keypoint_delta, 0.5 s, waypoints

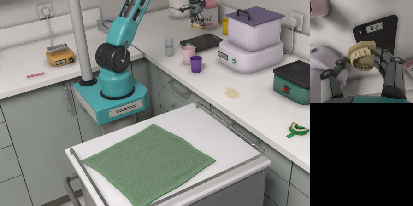R 183 709 1984, 15 99 5, -29 0 96, 59, tips 0 -39 122, 19 34 123, 0 35 123, -19 35 123. Camera 859, -4 51 86, 100 7 0

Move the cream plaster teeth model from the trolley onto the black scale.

R557550586503500527489500489t500515499i500491499m500491499r500491499
